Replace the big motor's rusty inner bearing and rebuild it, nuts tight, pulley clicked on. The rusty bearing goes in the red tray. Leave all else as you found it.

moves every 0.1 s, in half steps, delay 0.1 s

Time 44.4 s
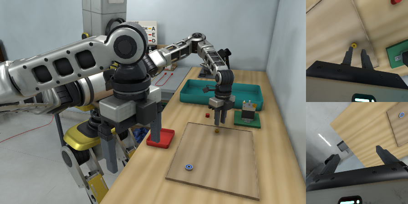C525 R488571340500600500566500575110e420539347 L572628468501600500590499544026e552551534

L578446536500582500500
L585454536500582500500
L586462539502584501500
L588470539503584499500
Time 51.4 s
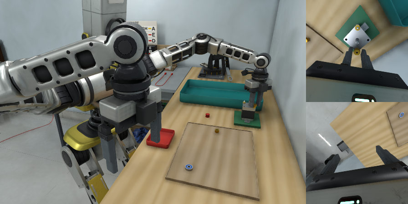C525 R488571340500600500566500575110e420539347 L617619489501600499599499513026e556551525

L500500500500620500500
L500500500500620500500
L500500500500620500500
L500500500500618500500
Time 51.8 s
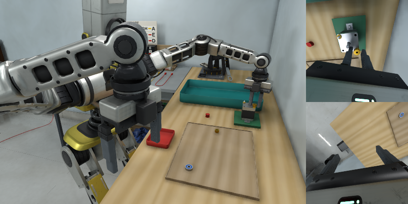C525 R488571340500600500566500575110e420539347 L617619489500600499572500431026e556552526

L500500500500620500500e500492496
L500500500500594500500
L501498498500546500500
hold
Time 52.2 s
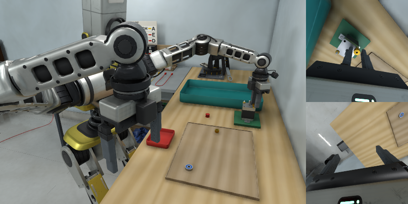C525 R488571340500600500566500575110e420538347 L617619489499600500505500400026e556552525

hold
L500500500500498500474
hold
hold
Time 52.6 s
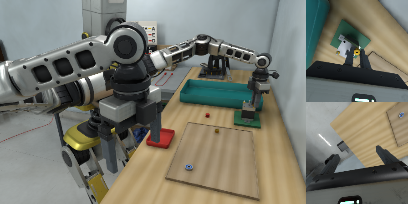C525 R488571340500600500566500575110e420538347 L617619489499600500505500400018e556552525

hold
L500502500500492500500
L500502500500450500500
L500502500500406500500
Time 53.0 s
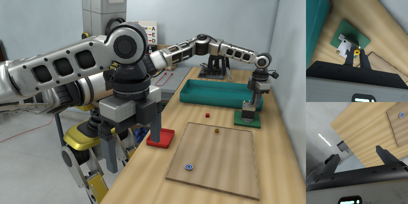C525 R488571340500600500566500575110e420538347 L617619489499600500512500401018e556552525

L500502500501386498500
L500502500501382498500
L501502498500380500500
L501502498500380500500
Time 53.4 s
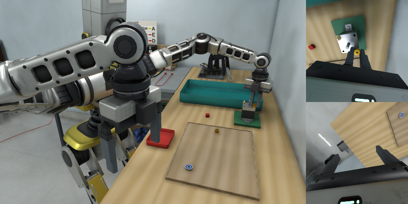C525 R488571340500600500566500575110e420538347 L617619489500600500582500443018e556550525

L500502500500380500500
L500502500500380500500
L500502500500380500500
L501502498500380500500e498484488
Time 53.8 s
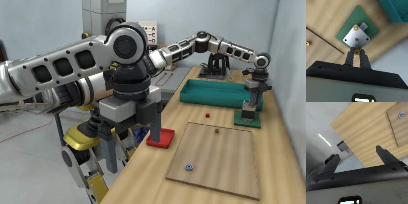C525 R488571340500600500566500575110e420538347 L617619489500600500596500529018e556548524

L501502498500380500500
L500502500500380500500
L500502500500380500500
L500502500500380500500
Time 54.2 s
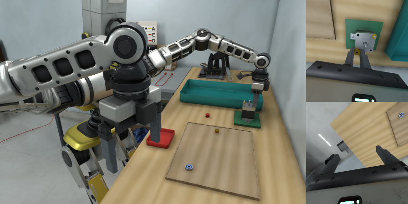C525 R488571340500600500566500575110e420538347 L617619489500600500537500593018e555545522

L500502500500380500500e499482482
L500502500500380500500
L500502500500380500500
L500502500500380500500
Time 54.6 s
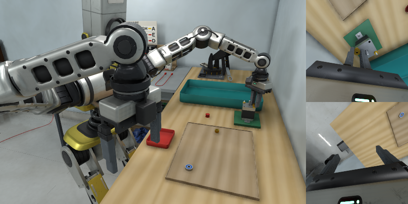C525 R488571340500600500566500575110e420539347 L617619489500600500450500587018e555542519

L500502500500380500500
L500502500500380500500
L500502500500380500500e500496494
L500502500500388500500e502502501
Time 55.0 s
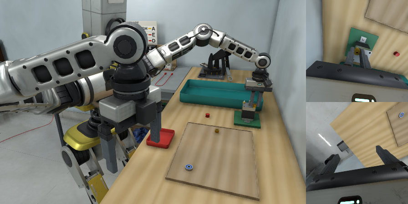C525 R488571340500600500566500575110e420538347 L617619489500600500400500504018e555539515

L500502500500430500500
L500502500500474500500
hold
hold
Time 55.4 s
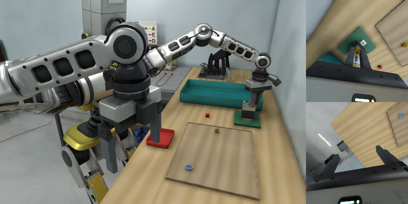C525 R488571340500600500566500575110e420538347 L617619489500600500404500472018e555539515

L500502500500502500514
L500502500500502500508
L500502500500510500500
L500500500500550500500
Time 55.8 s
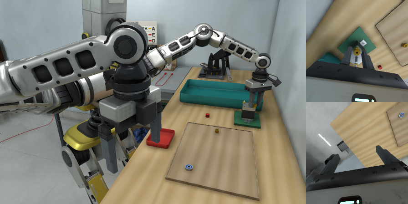C525 R488571340500600500566500575110e420538347 L617619489500600500404500473026e555539515

L500500500500594500500
L500500500500616500500
L500500500500620500500
L500500500500620500500
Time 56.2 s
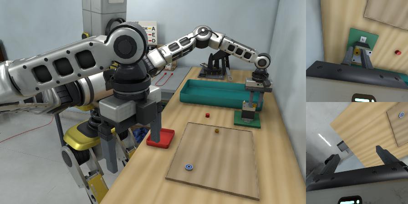C525 R488571340500600500566500575110e420538347 L617619489500600501409500541026e555542518

L502500501500620500500
L500500500500620500500
L500500500500620500500
L500500500500620500500
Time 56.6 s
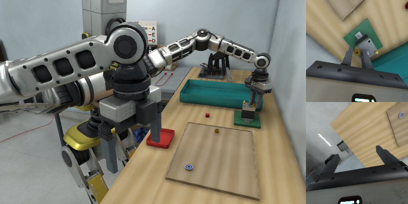C525 R488571340500600500566500575110e420538347 L617619489501600500487500599026e555546522

L500500500500618500500
L501500498500618500500
L500500500500620500500
L500500500500620500500
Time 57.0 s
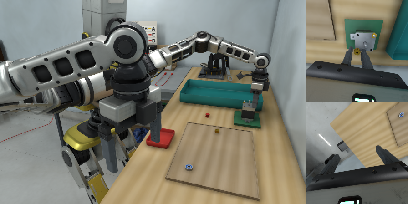C525 R488571340500600500566500575110e420538347 L617619489500600500569500572026e556549524

L500500500500620500500
L500500500500620500500
L500500500500620500500
L500500500500620500500
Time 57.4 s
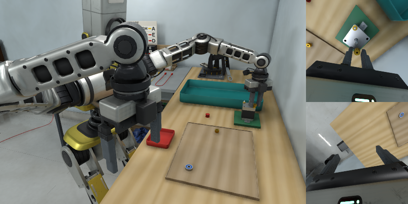C525 R488571340500600500566500575110e420538347 L617619489500600499600500502026e556550525

L500500500501620498500
L500500500500620500500
L500500500500620500500
L500502500500620500500
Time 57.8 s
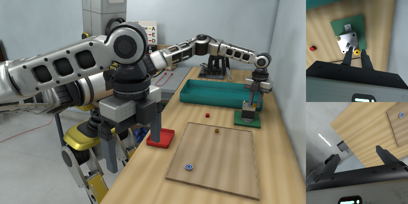C525 R488571340500600500566500575110e420538347 L617619489499600500564500423026e556552526

L500502500500612500500
L500500500500570500500
hold
L500500500500504500500
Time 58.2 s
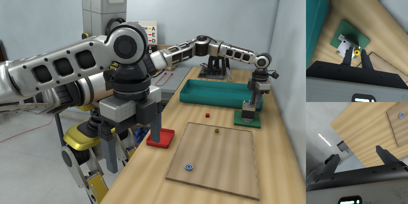C525 R488571340500600500566500575110e420538347 L617619489499600500505500400026e556553526

hold
hold
L500500500500500500474
hold
hold
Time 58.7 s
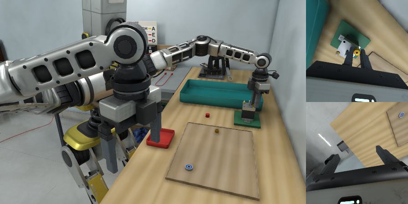C525 R488571340500600500566500575110e420538347 L617619489499600500504500400018e556553526

hold
L500500500500490500500
L500500500500450500500
L500500500500406500500
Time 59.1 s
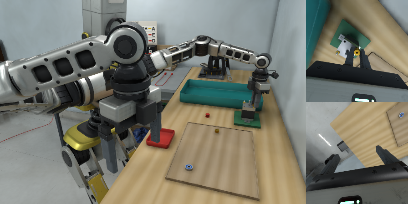C525 R488571340500600500566500575110e420538347 L617619489499600500512500401018e556553526

L500500500500384500500
L501500498500380500500
L501500498500380500500
L500500500500380500500
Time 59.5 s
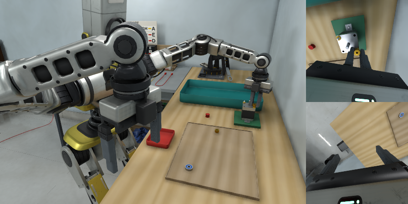C525 R488571340500600500566500575110e420538347 L617619489500600499588500453018e556551525

L500500500500380500500
L500500500500380500500
L501500498500380500500
L501500498500380500500
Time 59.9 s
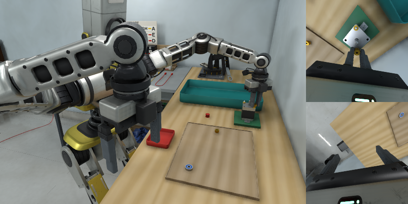C525 R488571340500600500566500575110e420538347 L617619489500600499596500529018e556550525

L500500500500380500500
L500500500500380500500
L500500500500380500500
L500500500500380500500
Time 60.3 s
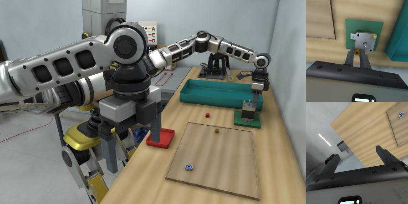C525 R488571340500600500566500575110e420538347 L617619489501600500537500593018e556548524

L500500500500380500500
L500500500500380500500e500482483
L500500500500380500500
L500500500500380500500
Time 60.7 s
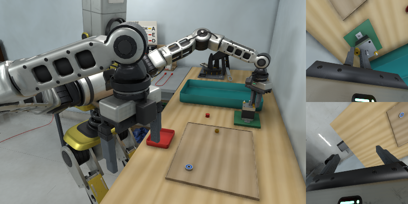C525 R488571340500600500566500575110e420538347 L617619489500600500450500587018e555545521

L500500500500380500500
L500500500500380500500
L500500500500380500500
L500500500500388500500e499484480
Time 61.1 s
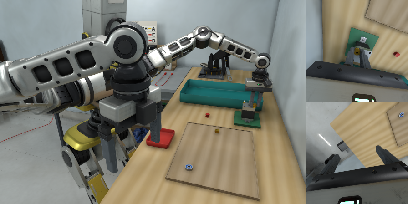C525 R488571340500600500566500575110e420539347 L617619489500600501400500503018e555541518

L500500500500430500500
hold
hold
L500500500500500500500
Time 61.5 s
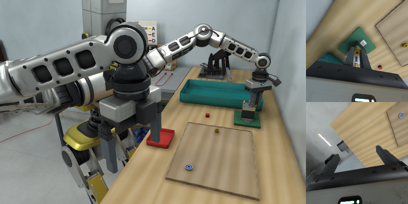C525 R488571340500600500566500575110e420538347 L617619489500600500404500473018e555539516

hold
L500500500500500500515
L500500500500500500508
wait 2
L500502500500508500500
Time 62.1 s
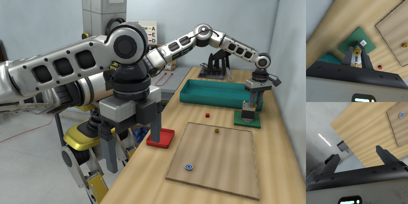C525 R488571340500600500566500575110e420538347 L617619489500600500404500473026e555539516

L500502500500550500500
L500500500500594500500
L500500500500616500500
L500500500500620500500
